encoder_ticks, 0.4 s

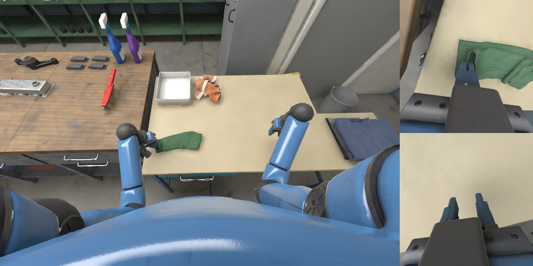R joints 29 8 111 3 -110 -16, 454 -405 901, 17 -3 -99, -19 -98 0, 35. L joints 9 -1 108 18 -100 10, 453 206 834, 15 -28 -95, 24 -92 31, 2. Torso joints 688. Base. Camera 95 -4 1596, 48 -3 -88, -6 -100 0
2373,2140,3313,2085,798,1866,35,2148,2033,3280,2248,910,2166,2,688,0,0,2048

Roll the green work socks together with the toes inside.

2373,2140,3313,2085,798,1866,35,2148,2033,3279,2248,911,2166,17,688,0,0,2048
